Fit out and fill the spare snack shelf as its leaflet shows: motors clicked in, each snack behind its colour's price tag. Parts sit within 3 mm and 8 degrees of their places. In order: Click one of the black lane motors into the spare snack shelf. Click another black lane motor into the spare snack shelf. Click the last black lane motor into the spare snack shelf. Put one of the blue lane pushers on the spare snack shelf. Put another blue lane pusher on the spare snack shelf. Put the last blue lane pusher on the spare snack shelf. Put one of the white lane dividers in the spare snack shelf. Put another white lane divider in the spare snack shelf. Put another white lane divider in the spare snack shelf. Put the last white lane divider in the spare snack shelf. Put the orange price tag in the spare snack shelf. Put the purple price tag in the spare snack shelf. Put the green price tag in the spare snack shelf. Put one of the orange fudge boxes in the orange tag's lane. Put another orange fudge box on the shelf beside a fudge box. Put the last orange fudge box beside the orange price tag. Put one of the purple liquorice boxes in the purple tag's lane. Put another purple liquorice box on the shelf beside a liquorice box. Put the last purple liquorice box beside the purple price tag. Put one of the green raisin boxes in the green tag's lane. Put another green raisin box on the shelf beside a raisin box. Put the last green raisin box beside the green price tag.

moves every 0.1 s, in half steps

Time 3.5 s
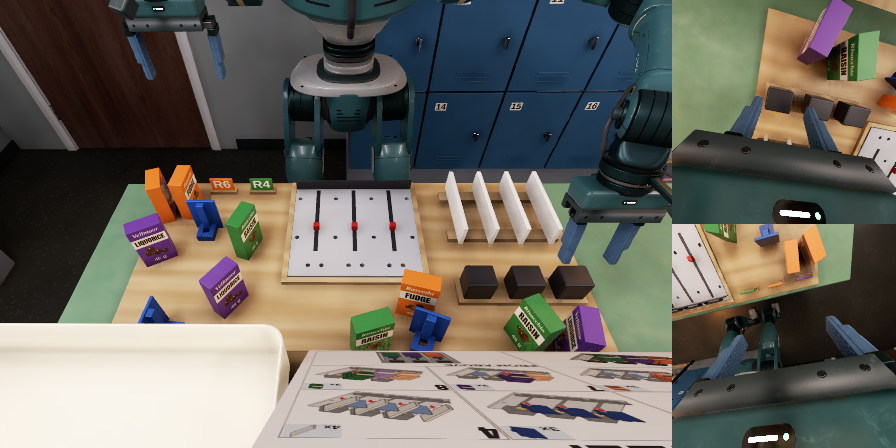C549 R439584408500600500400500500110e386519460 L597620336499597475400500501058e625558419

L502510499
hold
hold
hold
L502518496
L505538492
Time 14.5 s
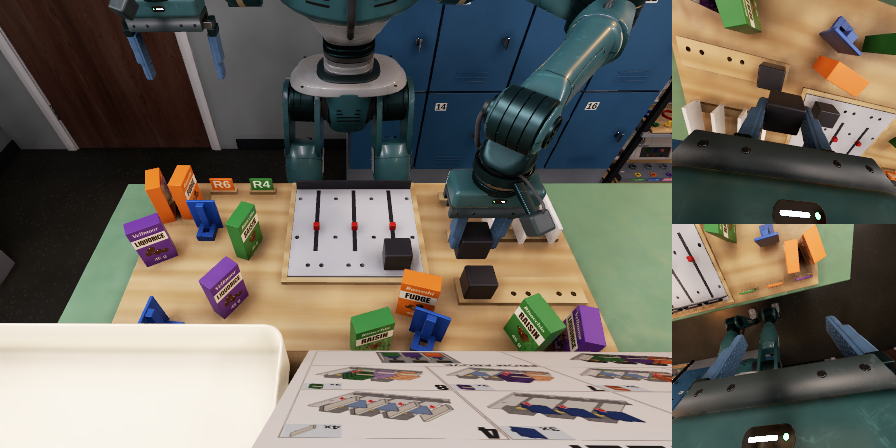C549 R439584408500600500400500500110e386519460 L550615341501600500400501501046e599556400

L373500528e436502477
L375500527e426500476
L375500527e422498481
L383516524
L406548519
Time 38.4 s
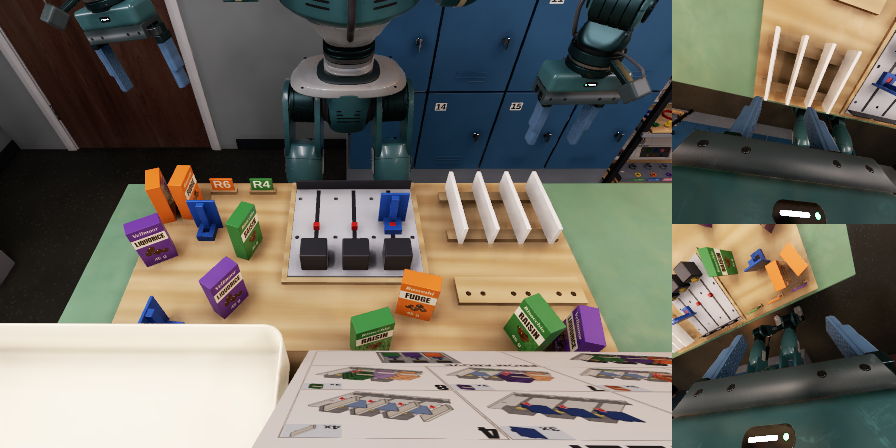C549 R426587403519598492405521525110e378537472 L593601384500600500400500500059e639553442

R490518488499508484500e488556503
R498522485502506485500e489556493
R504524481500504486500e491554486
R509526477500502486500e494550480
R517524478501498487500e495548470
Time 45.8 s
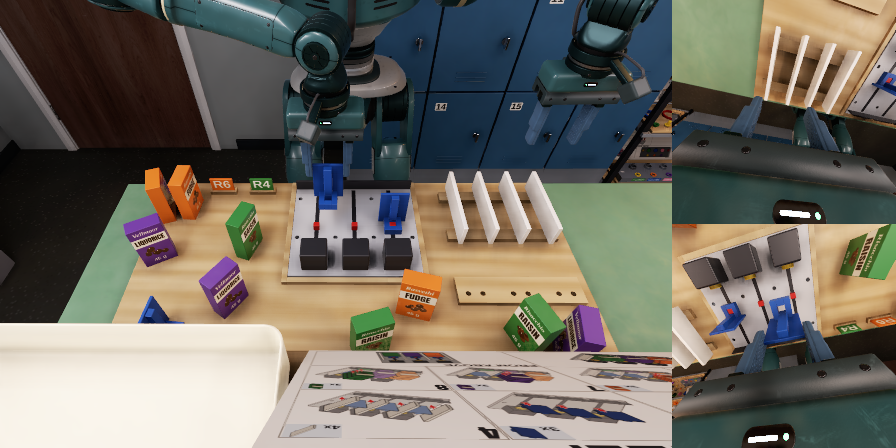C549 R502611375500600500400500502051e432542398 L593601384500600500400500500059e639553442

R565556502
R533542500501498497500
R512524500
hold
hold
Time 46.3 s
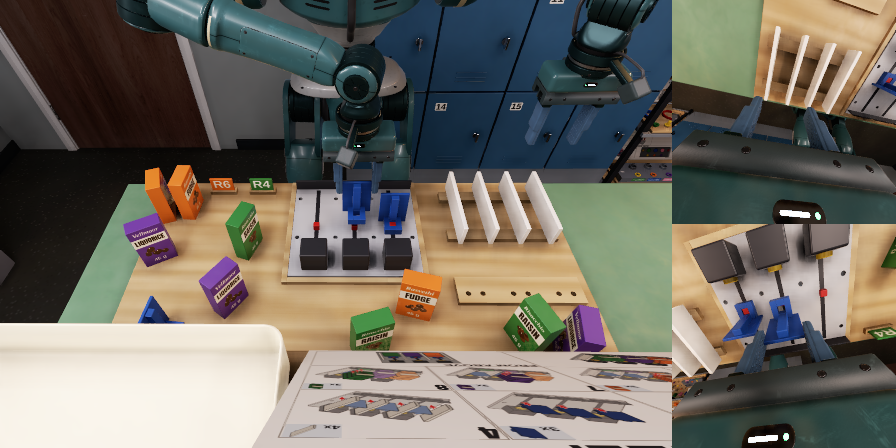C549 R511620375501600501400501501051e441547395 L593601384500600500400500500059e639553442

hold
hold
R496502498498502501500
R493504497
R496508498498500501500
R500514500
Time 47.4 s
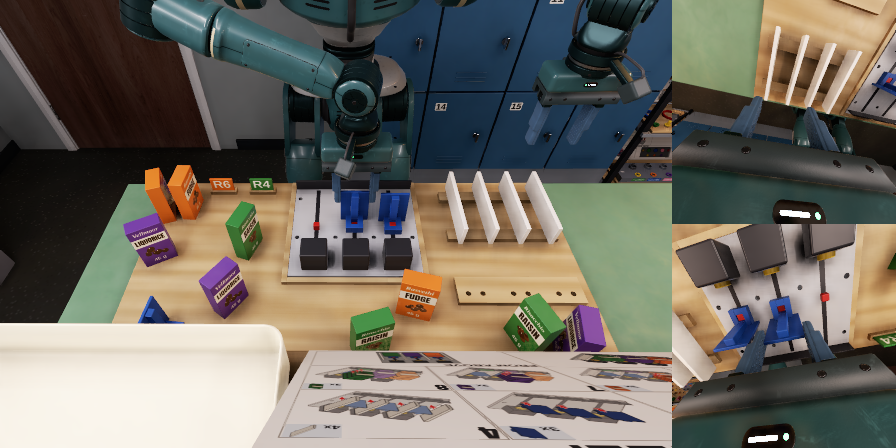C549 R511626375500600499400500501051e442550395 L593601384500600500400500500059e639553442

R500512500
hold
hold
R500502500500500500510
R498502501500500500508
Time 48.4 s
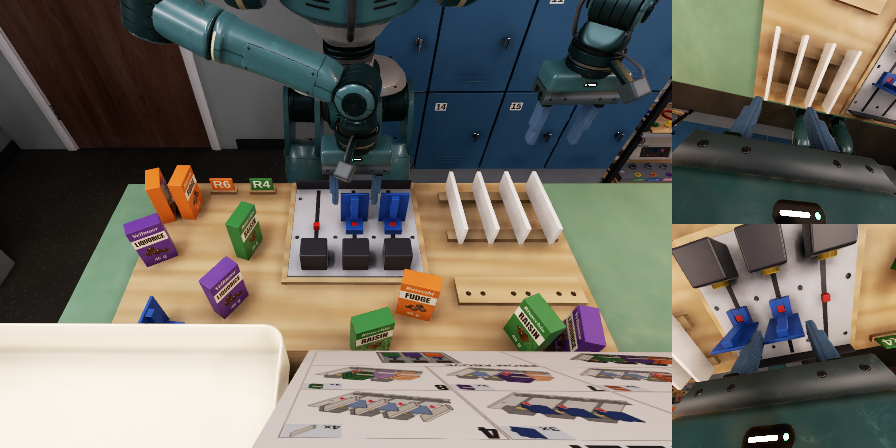C549 R511627375500600499400500501059e442551395 L593601384500600500400500500059e639553442

R500476500
R498452497
R486424490
R473408479498502501500
R445426457496502500500
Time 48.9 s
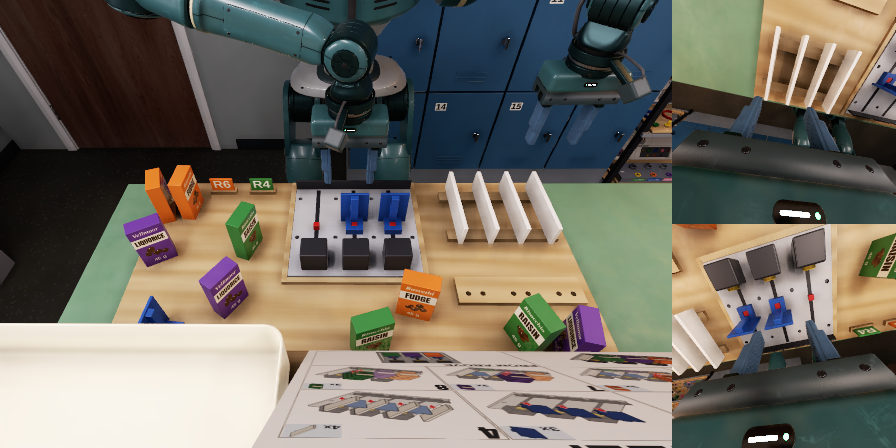C549 R506610372500600498400500502059e438543396 L593601384500600500400500500059e639553442

R417456436493502500500
R402482427491504501500e436492522
R398492425489504502500e445494521
R401496425489504502500
R401496425491504501500
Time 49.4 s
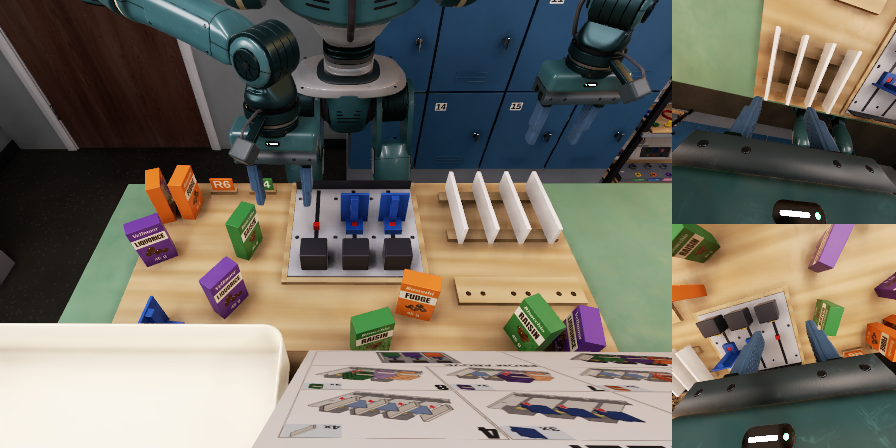C549 R480605352500599489400501505059e422541402 L593601384500600500400500500059e639553442

R398498425491504501500
R398498425489502502500
R400496424489502502500
R400496424488504500500
R401500425488504500500
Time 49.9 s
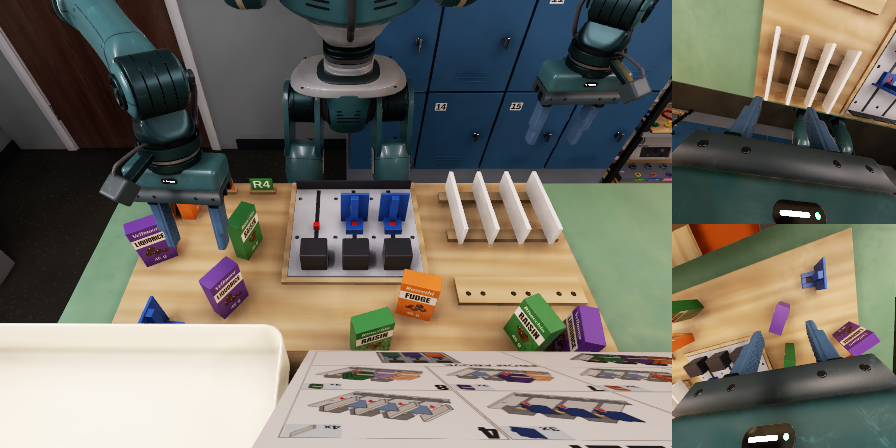C549 R453604331499598480400501508059e414545405 L593601384500600500400500500059e639553442

R403506429489504502500
R415530436491504501500
R427558444491502501500
R457568466
R483560485
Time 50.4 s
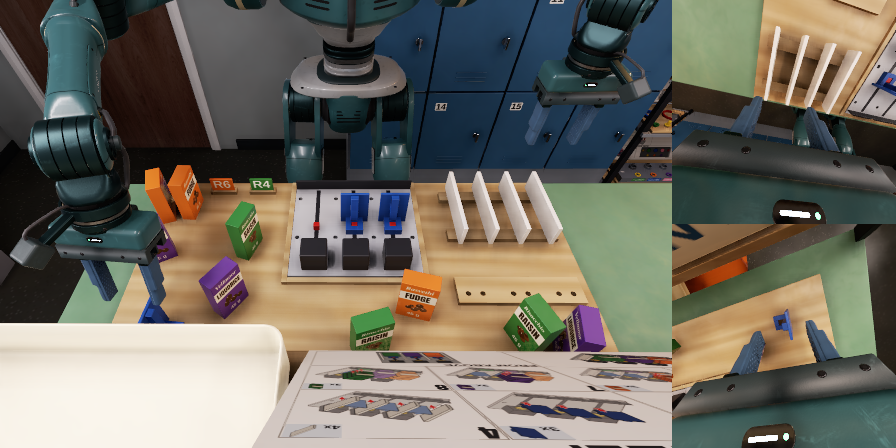C549 R434616317499597474400501510059e415553404 L593601384500600500400500500059e639553442

R497536495
R502512499
hold
hold
hold
hold
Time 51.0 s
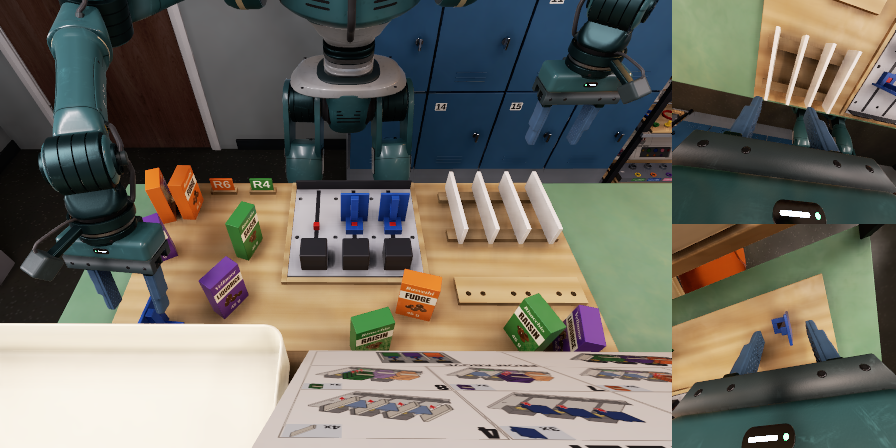C549 R434619317498596474400501510059e416556403 L593601384500600500400500500059e639553442

R501516502500502500469
R503534501
R503546501
R501548502
R500544500e508514497
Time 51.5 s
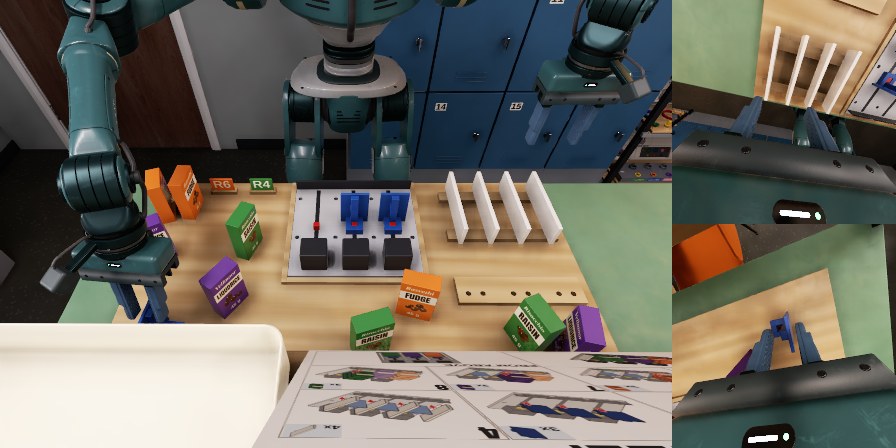C549 R434628317498597474401501511028e417560402 L593601384500600500400500500059e639553442

R500538500
R500520500
hold
L500500500
hold
R500500500500500500480
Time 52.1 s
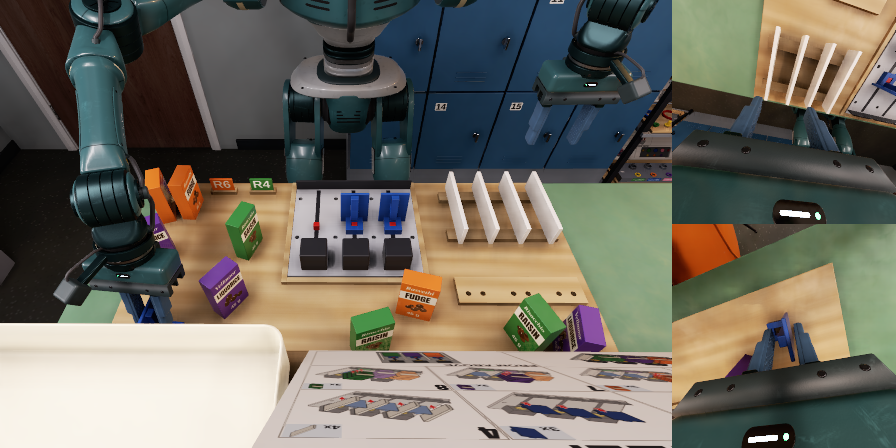C549 R434633317498596474401501511028e418561402 L593601384500600500400500500059e639553442

hold
hold
hold
R500496500
R501476502
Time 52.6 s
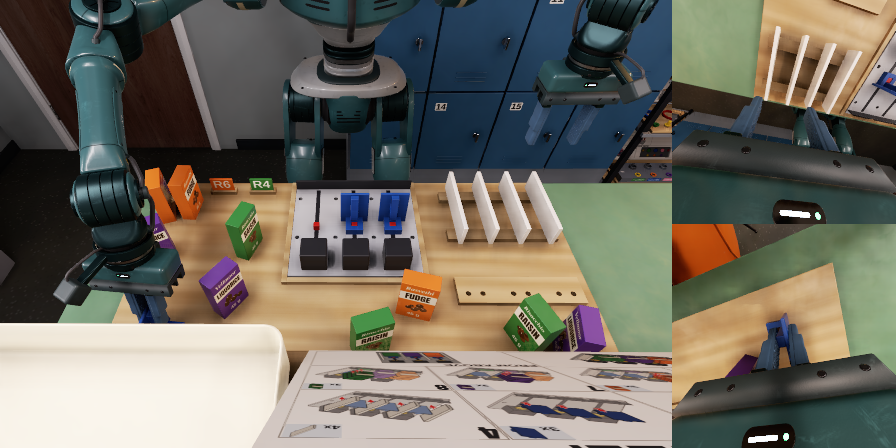C549 R434632317498596474401501511014e418561402 L593601384500600500400500500059e639553442

R505448504500502500500
R514416510500510500500
R522392519500518500500
R533390534500526500500
R546402547502536499500
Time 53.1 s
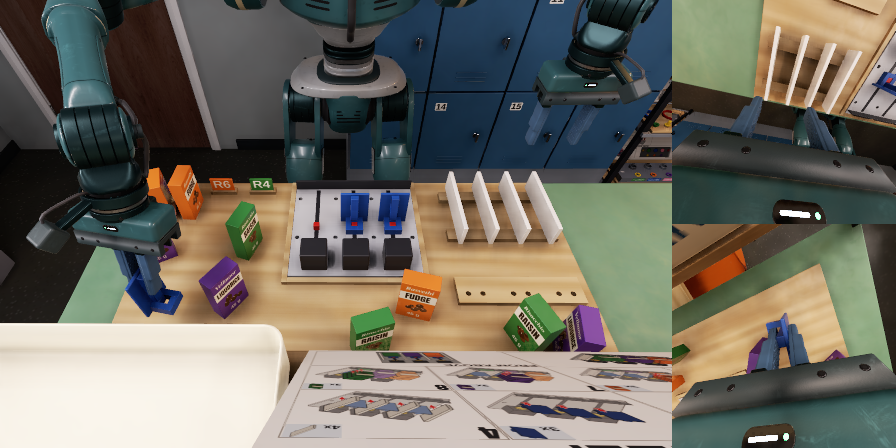C549 R439610322495596474403501523014e414549405 L593601384500600500400500500059e639553442

R566440563503550501500
R583478580501562502500
R591498589500566500500
R591502589500566500500e533472489
R590514587502566499500e545480481
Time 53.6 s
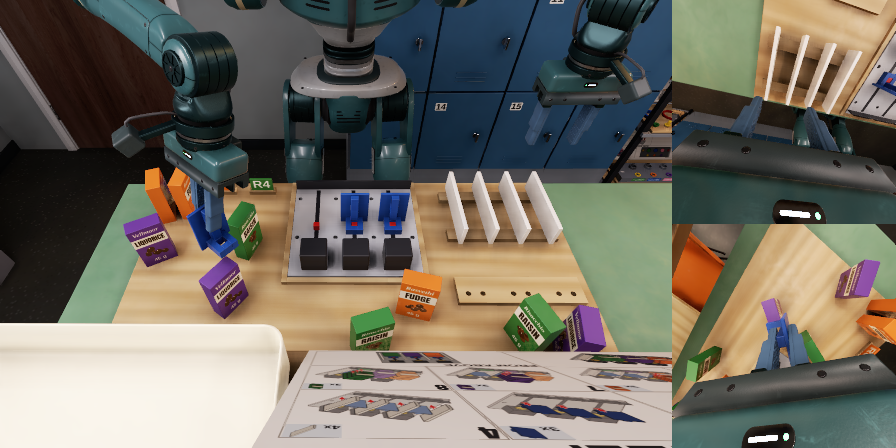C549 R460602343482596481429501570014e417539405 L593601384500600500400500500059e639553442

R590528587502566499500e550492478
R588538587500566500500e556500476
R588544587500564500500
R584550584500562500500
R579556576500556500500
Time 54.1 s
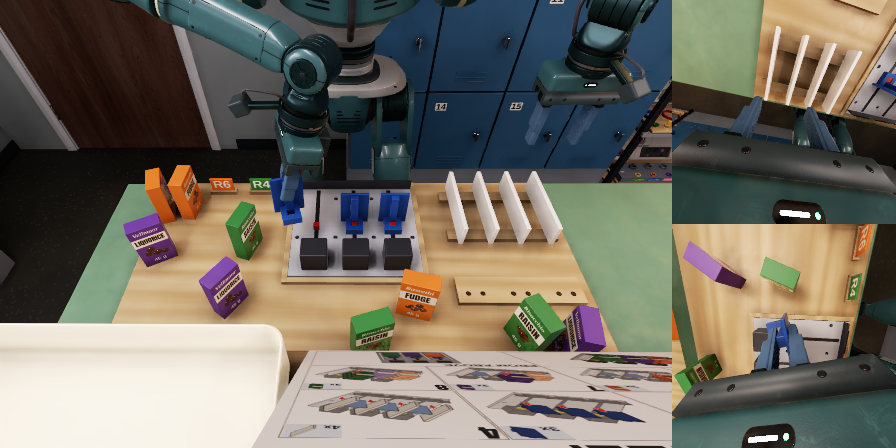C549 R484613366474596495481500598014e433539398 L593601384500600500400500500059e639553442

R554556551500538500500
R531554530501522497500
R512534511501510497500
R501512502
hold
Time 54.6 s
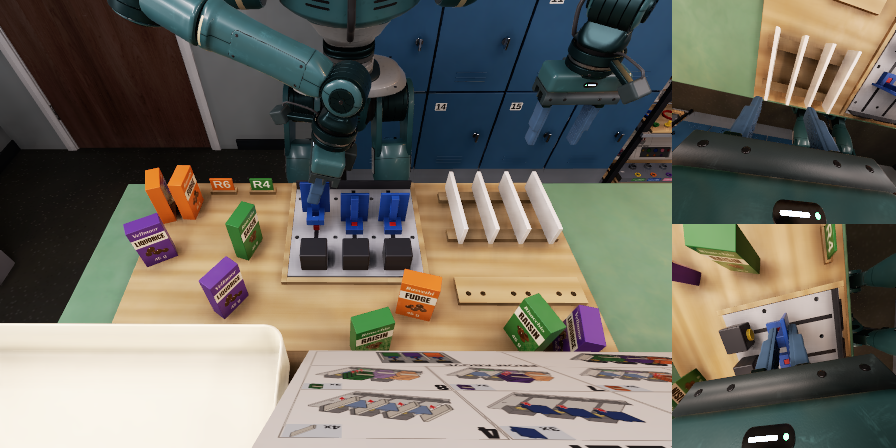C549 R492623374474596500501500600014e440545396 L593601384500600500400500500059e639553442

hold
R500500500
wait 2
R502508499
R502516499499500498500
R500518500
R500518500
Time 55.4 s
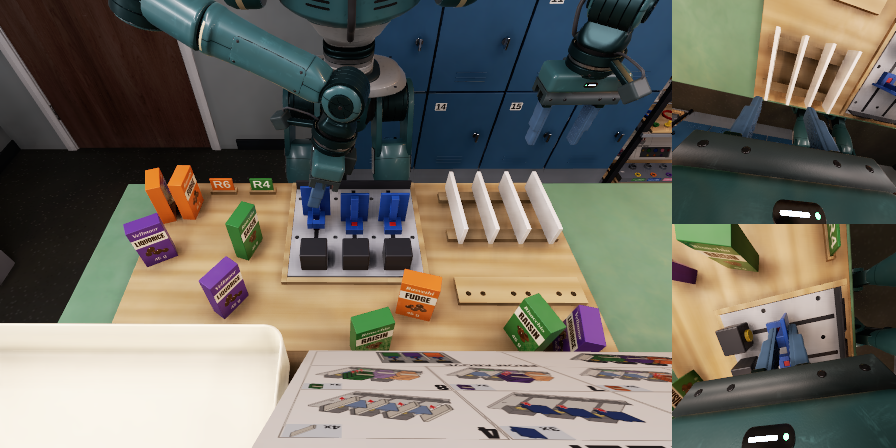C549 R492626374475597500501501600014e440547395 L593601384500600500400500500059e639553442

R500518500
R500518500
R500514500
R500510500
hold
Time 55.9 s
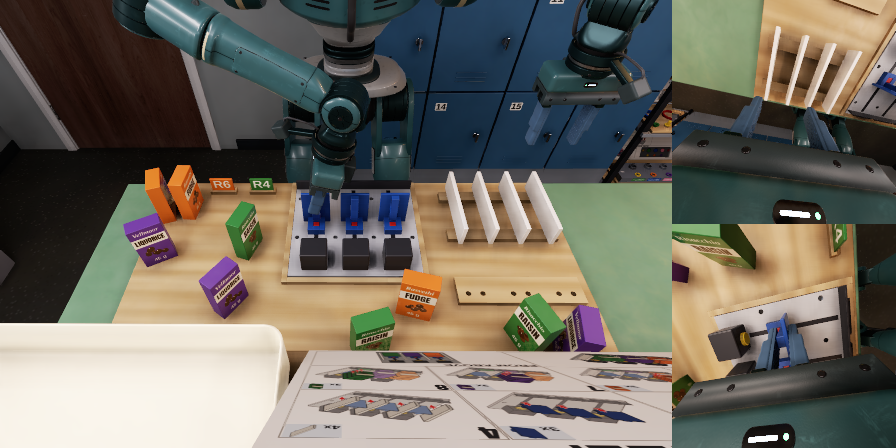C549 R492630374474597500501501600014e440549395 L593601384500600500400500500059e639553442

hold
R500502500500500500512 L510522496500500500464
L521546492
R502500499 L532574487498502501500
R502494499 L535592485
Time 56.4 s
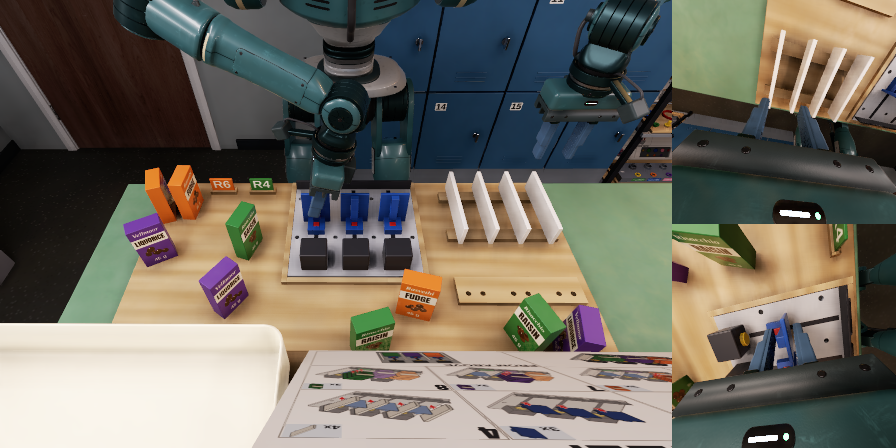C549 R492630374474597500501501600026e440549395 L597610382500600500400500500036e640556444

R500476500 L529586489
R496452500500498500500 L517564494499500498500e502508499
R488422500501494497500 L508536497e501500497
R476408503501486497500
R445432506501460494500 L500500500
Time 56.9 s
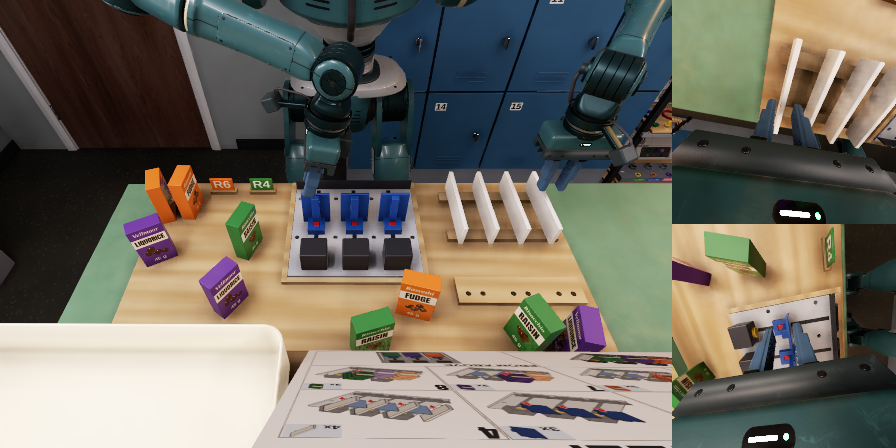C549 R489615374476597498495501600026e435541398 L601625380500600499400500501023e640558444

R411464509504436491500
R394480512504428488500e373490561
R394482515507426489500
R394482515508424490500
R392482516509422492500
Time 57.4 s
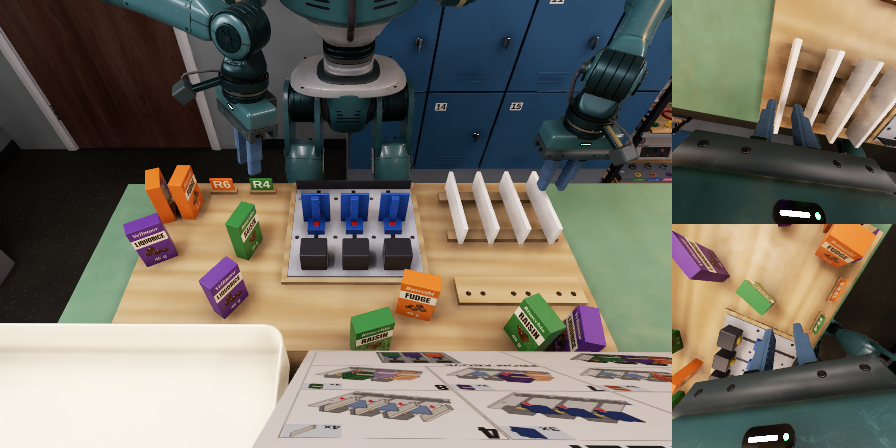C549 R466608377489599491441501581026e402539415 L601625380500600499400500501023e640558444

R393482518510424494500
R394482519511424495500
R396484518512426497500
R400484518512432497500
R421486514511446498500
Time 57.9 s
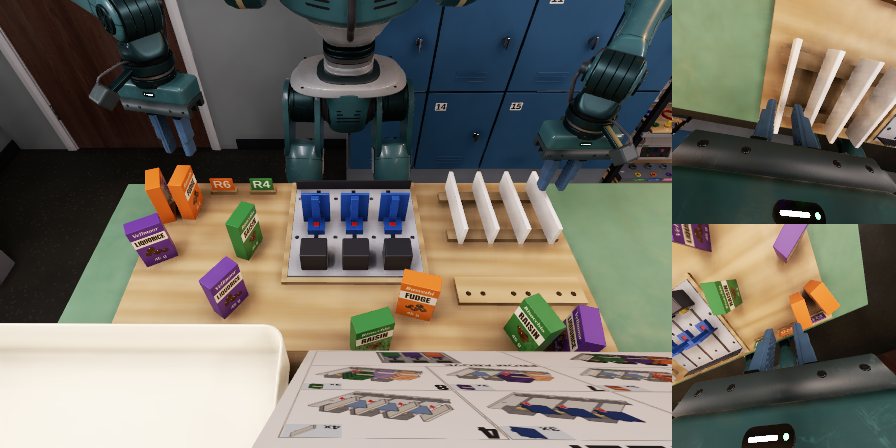C549 R435603383501600497402501518026e383546439 L601625380500600499400500501023e640558444

R449492509507462500500
R474496504504480502500
hold
hold
R500500500
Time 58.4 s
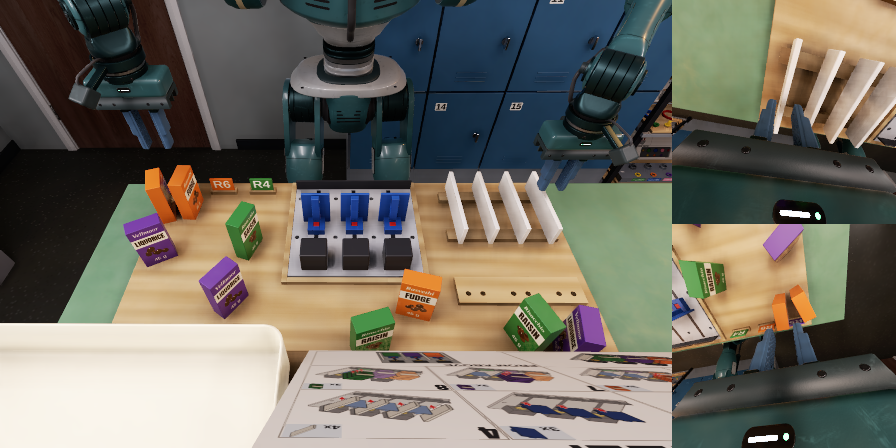C549 R428602384501600500400501500026e381548443 L601625380500600499400500501023e640558444

L500504500
L501524502
L502546503
L502554503
L500550500
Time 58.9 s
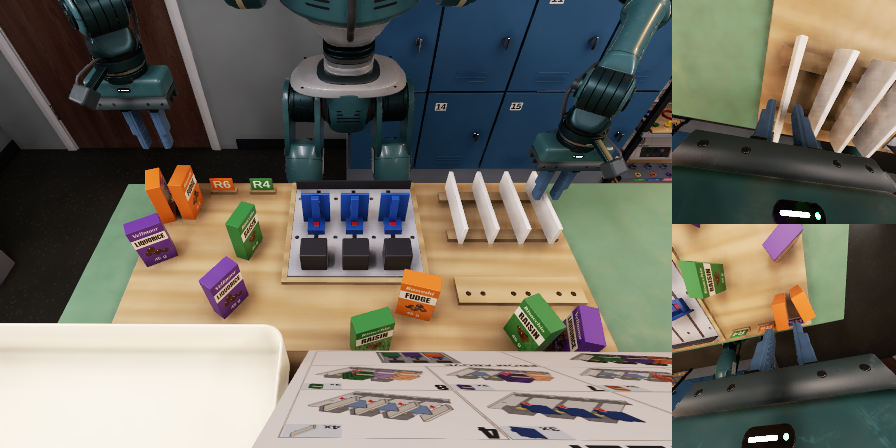C549 R428602384501600500400501500026e381548443 L601633381500600500400500501023e640560443

L498530501
L500510500
hold
hold
L500500500500500500477
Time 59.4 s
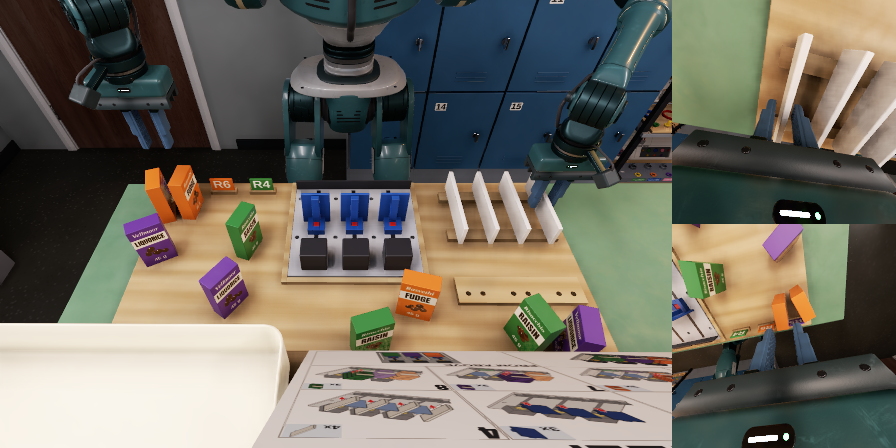C549 R428602384501600500400501500026e381548443 L601637381500600499400500501023e639561442

hold
hold
hold
L500496500
L497474499
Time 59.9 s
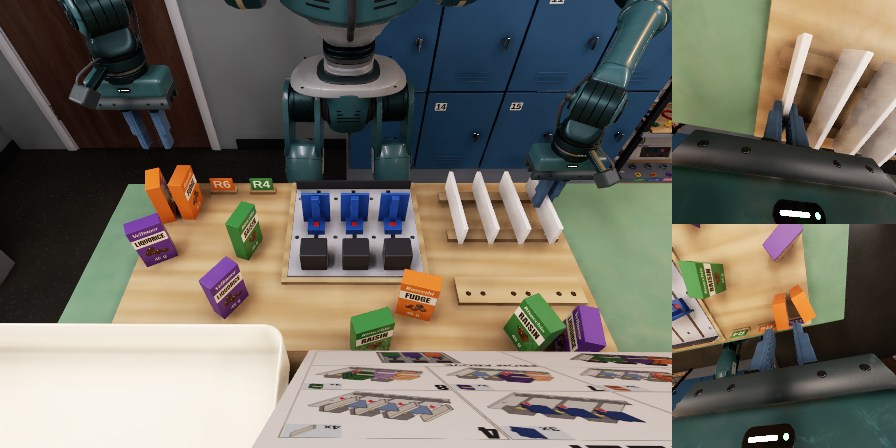C549 R428602384501600500400501500026e381548443 L601636381500600499400500501007e639561442

L493448500
L470422498
L444410497
L412432496
L386464496e463484431
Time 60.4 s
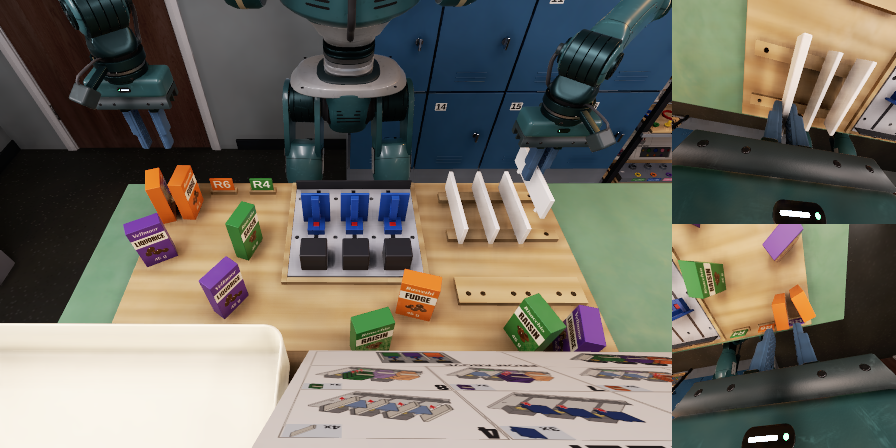C549 R428602384501600500400501500026e381548443 L587618380500600499400500501007e638557438

Re501490502 L374488495
L372498496
L373504497
L372508496
L374518495
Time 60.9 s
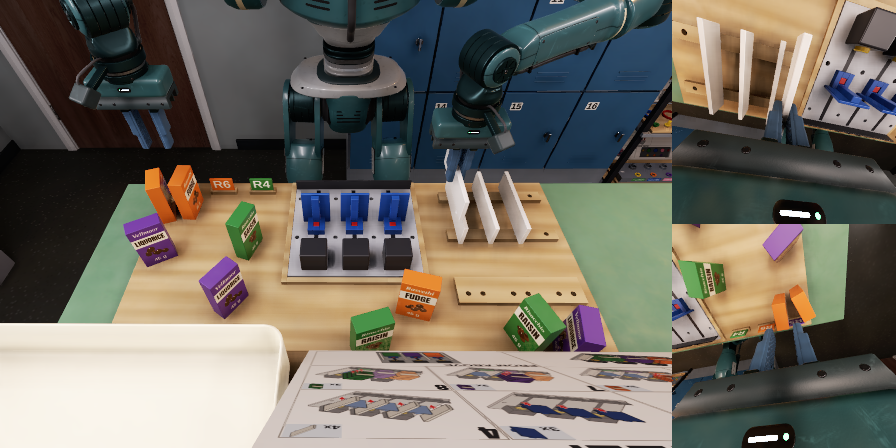C549 R428602384501600500400501500026e382546443 L552618379501600499400501501007e621556415

L386530496
R500500500 L423546499
L464552499
L492534498
L500514500
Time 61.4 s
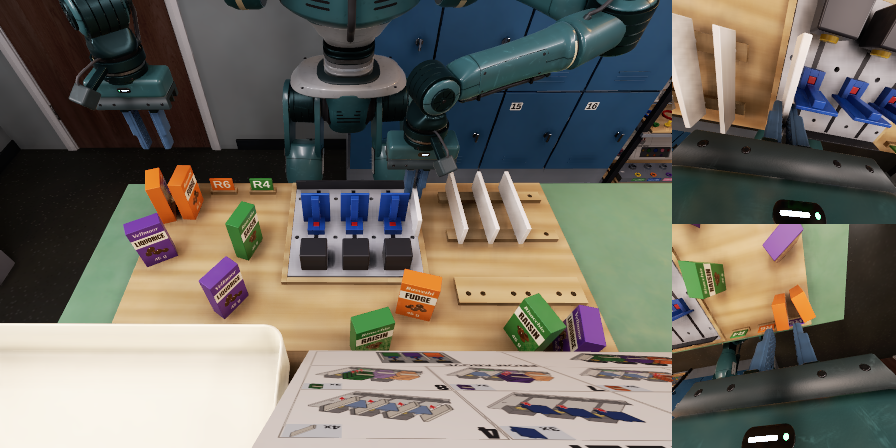C549 R428602384501600500400501500026e382546443 L538628378500600499400500501007e607561405

hold
hold
hold
L501516502
L501532502
L501532502
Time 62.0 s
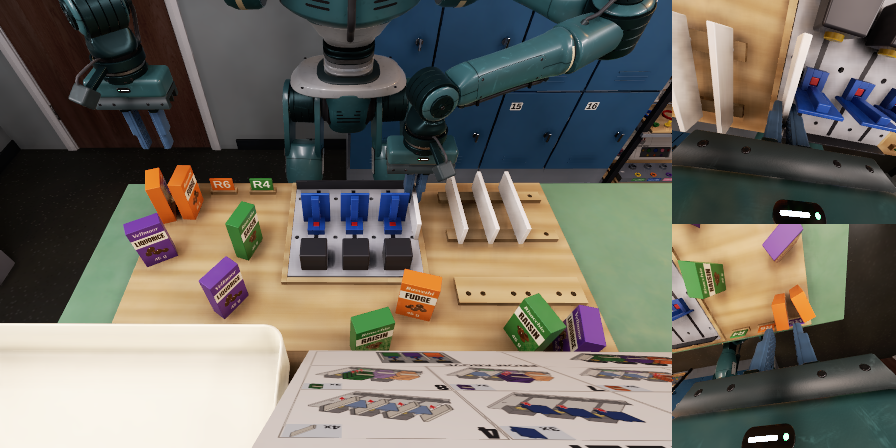C549 R428602384501600500400501500026e382546443 L538632379500600499400500501007e607563405

L500520500
L500514500
L500512500
L500512500
L500510500
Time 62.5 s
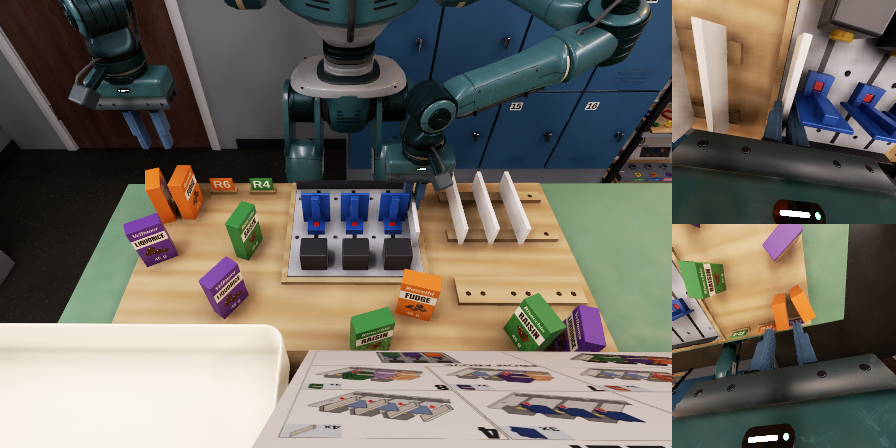C549 R428602384501600500400501500026e382546443 L538636379500600499400500501007e607566405

hold
hold
hold
L500500500
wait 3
L500500500500500500514
L500502500
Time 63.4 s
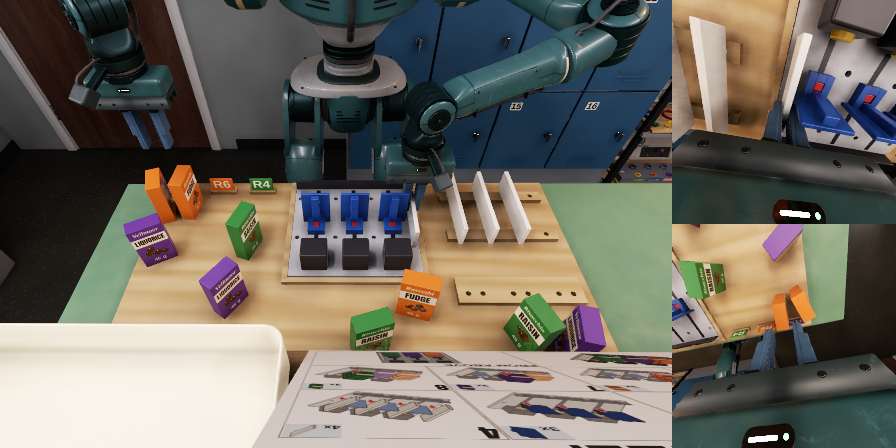C549 R428602384501600500400501500026e382546443 L538636379500600499400500501012e607566405

hold
hold
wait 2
L500490500
L500466500
L504436500
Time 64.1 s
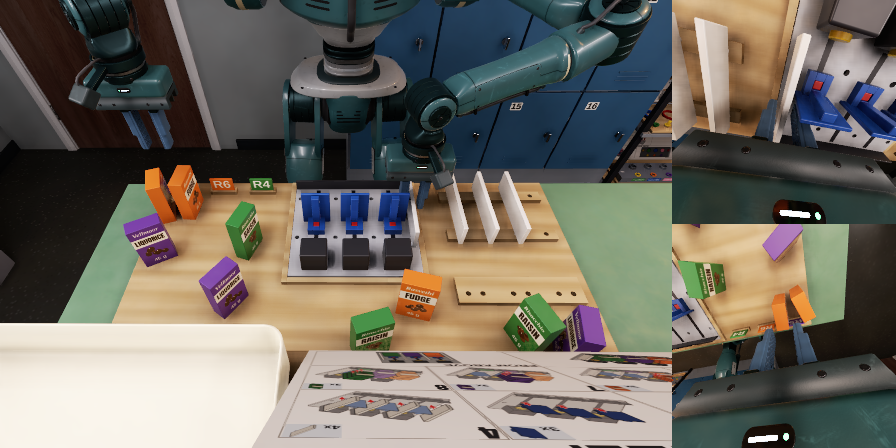C549 R428602384501600500400501500026e382546443 L538633379500600499400500501021e607564405

L513408499
L538408500
L582448503
L616490505
L631508505
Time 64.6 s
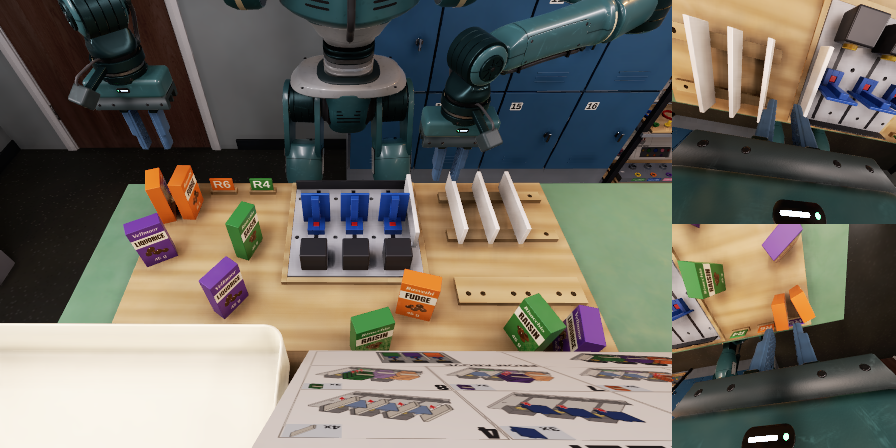C549 R428602384501600500400501500026e382546443 L555617379500600499400500501021e621557415

L629510506
L626512505e565500584
L614518504e550500575
L582532503e530506552
L546536502
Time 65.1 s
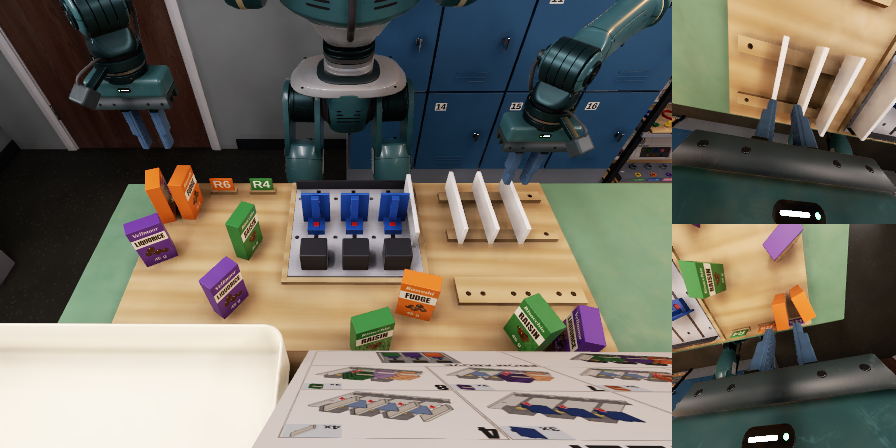C549 R428602384501600500400501500026e382546443 L585622381500600499400500501021e636558435

L519520500
L504506500
hold
hold
hold
L499524503
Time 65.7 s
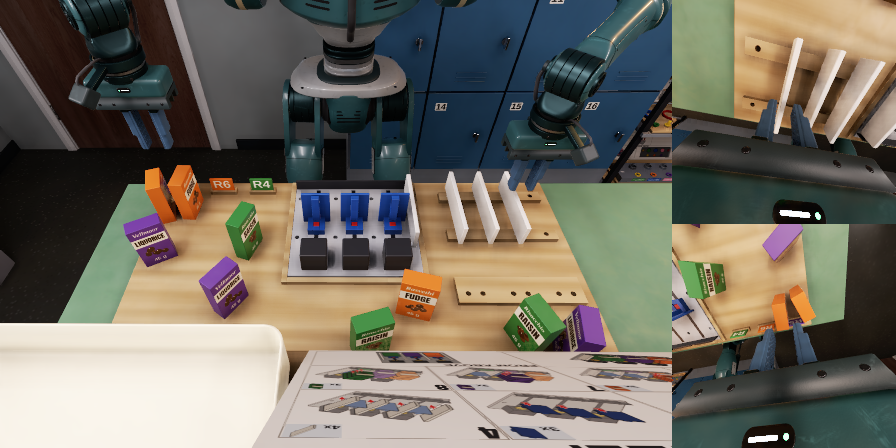C549 R428602384501600500400501500026e382546443 L587625381500600499400500501021e637559436

L499548503
L501556502
L500550500
L500530500
hold
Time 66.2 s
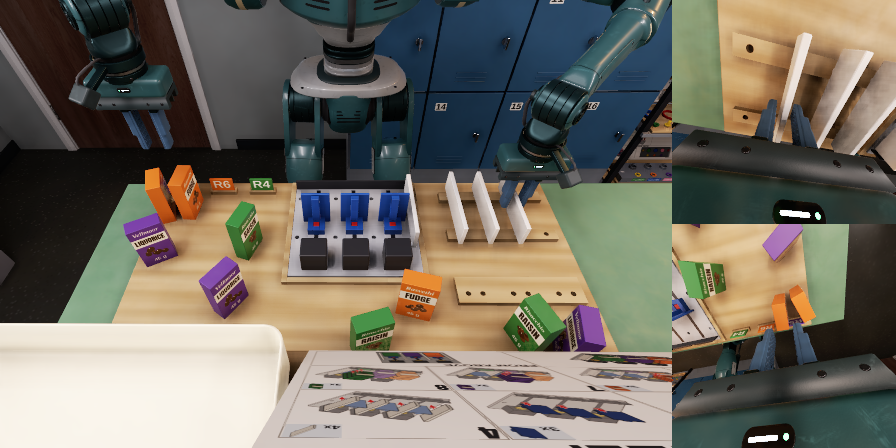C549 R428602384501600500400501500026e382546443 L587637381500600499400500501021e636563435

hold
hold
L500500500500500500479
hold
hold
hold
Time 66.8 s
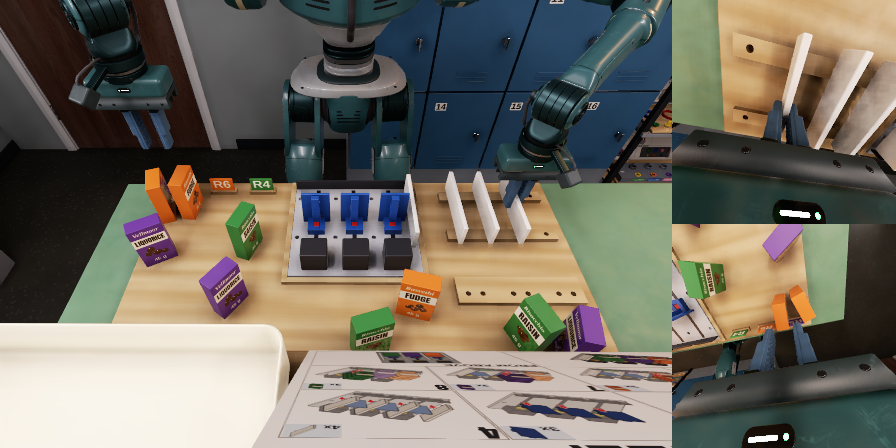C549 R428602384501600500400501500026e382546443 L587637381500600499400500501008e636563435

hold
hold
L500488500
L500466500
L500438500
L499408498
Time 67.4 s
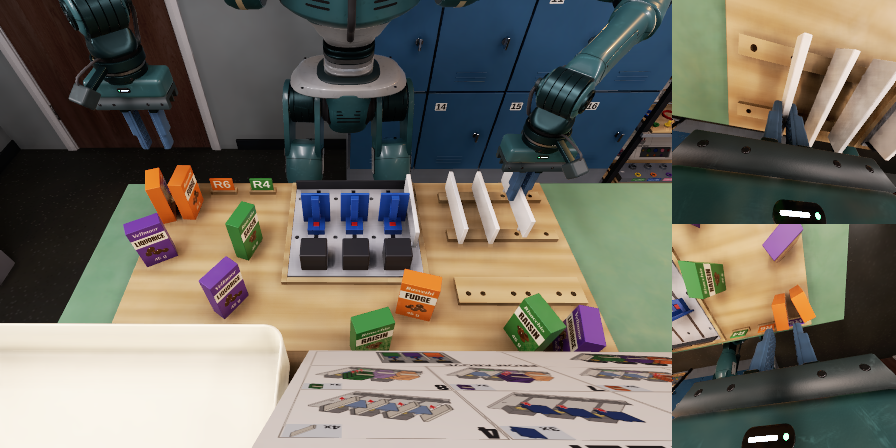C549 R428602384501600500400501500026e382546443 L588630381500600499400500501007e637561436

L487392499
L473388498e491462486
L447404498
L420426496
L400450495
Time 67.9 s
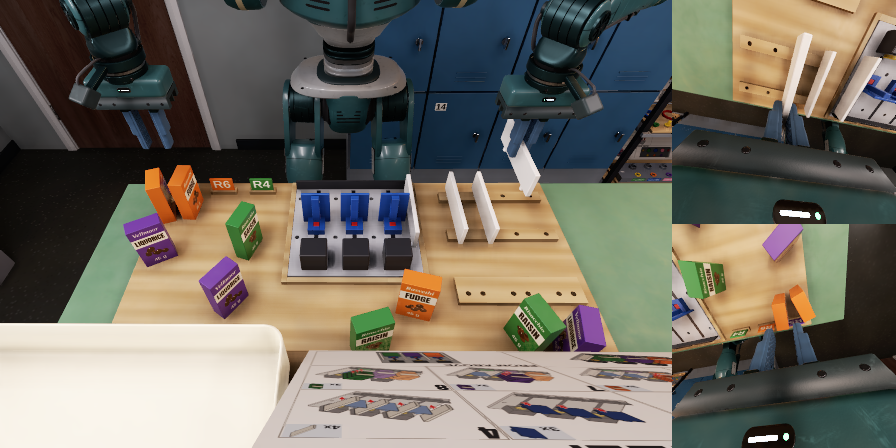C549 R428602384501600500400501500026e382546443 L576604381500600499400500501007e633552430

L388468495
L382478496e429478422
L382484496e426478428
L382486496e417480432
L379488496e410484436
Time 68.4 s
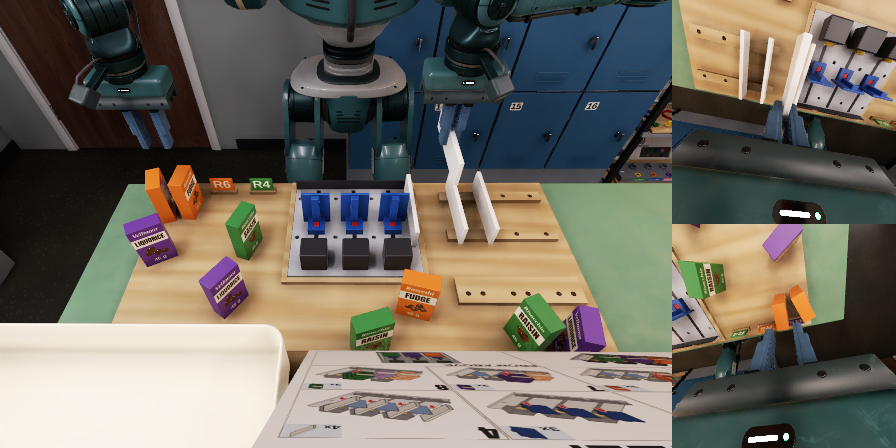C549 R428602384501600500400501500026e382546443 L545597380501600499400501501007e614547410

L382492496e405488444
L382498496e401490451
L409528498
L457576499
L490610499
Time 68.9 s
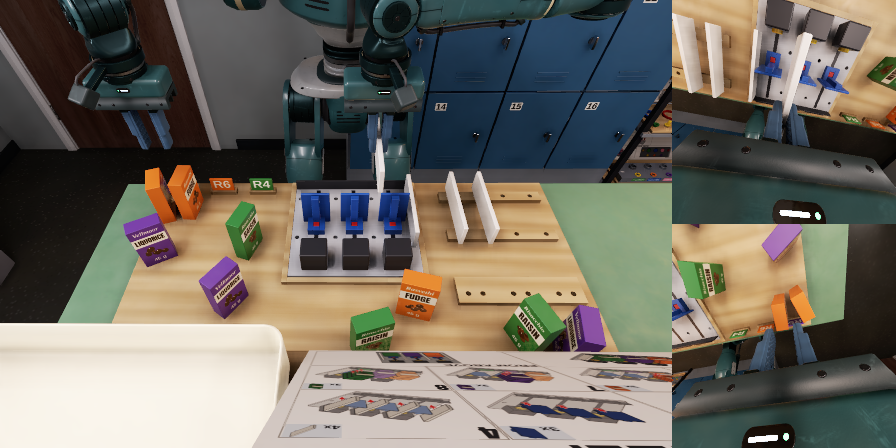C549 R427602384501600500400501500026e382546443 L520604379501600499400501501007e592548398

L503618501
L501604502
L500576500
L503548501
L503522501
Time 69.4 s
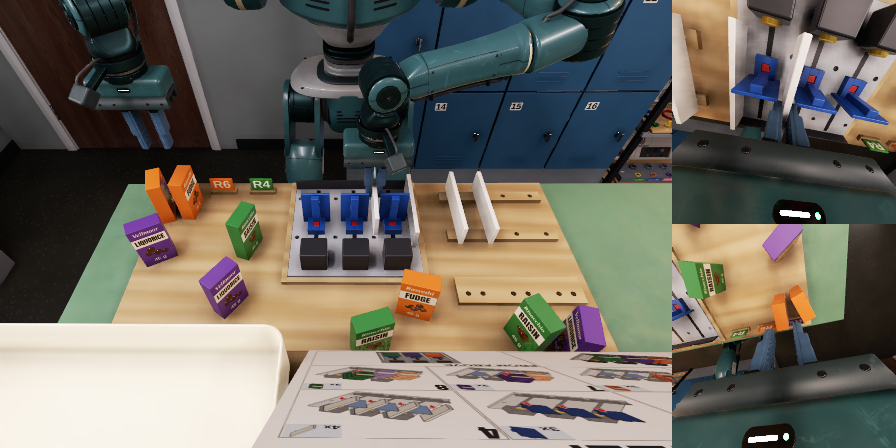C549 R428602384501600500400501500026e382546443 L520628379500600499400500501007e592560397

L500506500
hold
hold
hold
L500516500
L498530501
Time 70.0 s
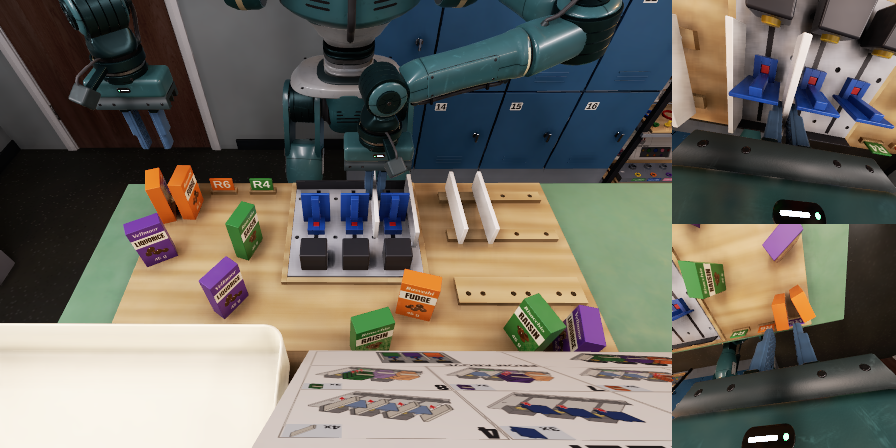C549 R428602384501600500400501500026e382546443 L520630379500600499400500501007e592562397

L498530501
L500518500
L501514502
L500512500
L500512500
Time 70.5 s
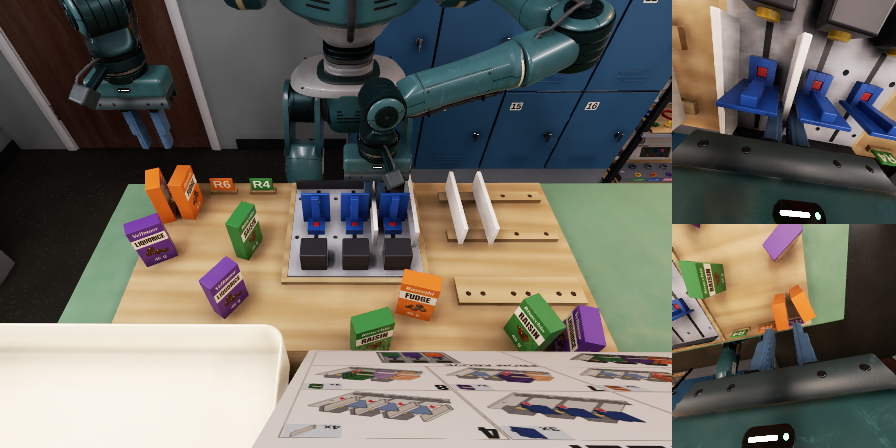C549 R428602384501600500400501500026e382546443 L520635379500600499400500501007e591565397

L500508500
L500504500
L500502500
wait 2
L500502500500500500514
hold
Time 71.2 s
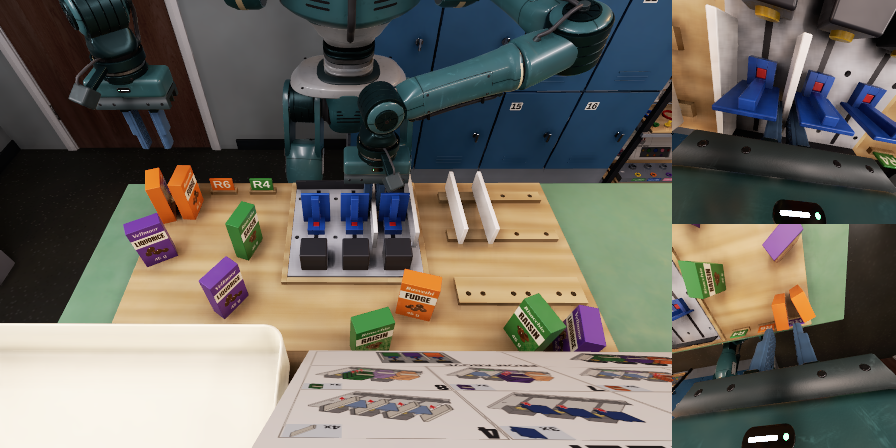C549 R428602384501600500400501500026e382546443 L520636379500600499400500501007e591565397

L500500500
hold
hold
L500500500
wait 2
L500486500
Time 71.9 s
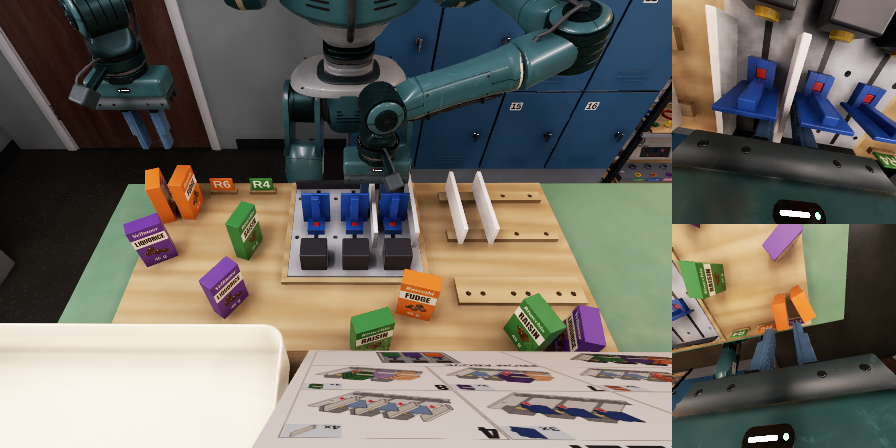C549 R428602384501600500400501500026e382546443 L520636379500600499400500501021e591565397

L500466500
L504438500
L511410498
L532410501
L565436502
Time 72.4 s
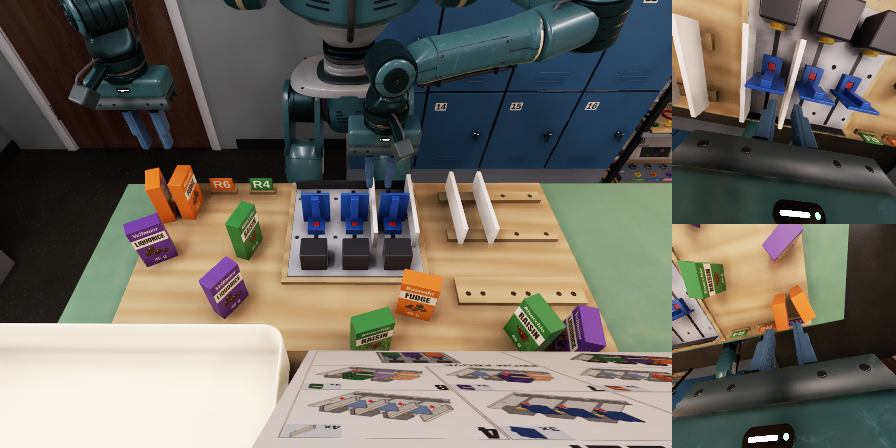C549 R428602384501600500400501500026e382546443 L523619379500600499400500501021e595556399

L594468502e585476541
L611492503
L616508505
L619516505
L616520505
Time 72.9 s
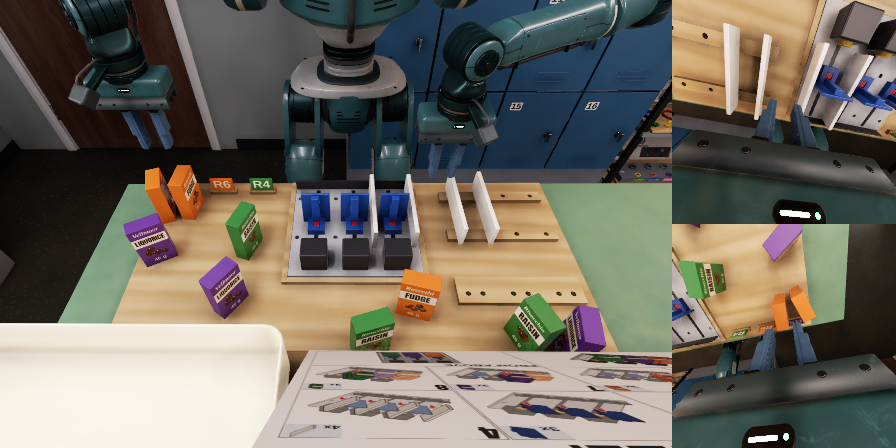C549 R428602384501600500400501500026e382547443 L552616380500600499400500501021e620555414

L611524503
L595530504e554508563
L563536503e529504538
L534532502e516508518
L512518500
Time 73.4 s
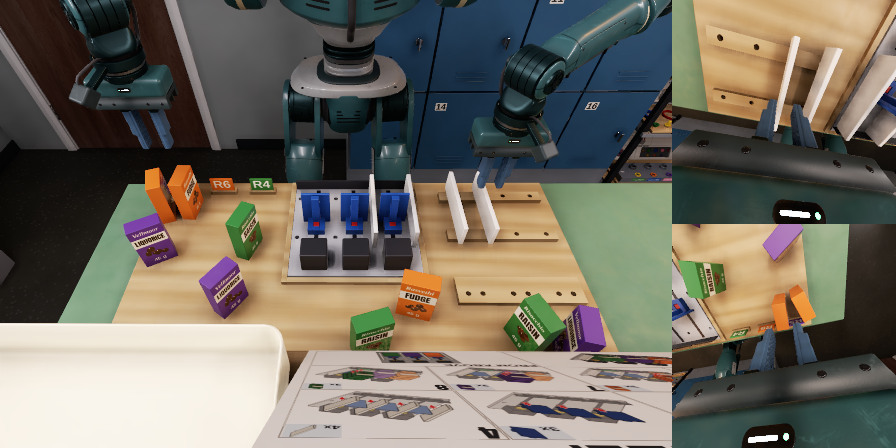C549 R428602384501600500400501500026e382546443 L573624381500600499400500501021e632557427

L502504499
hold
hold
hold
L500524500
L500548500
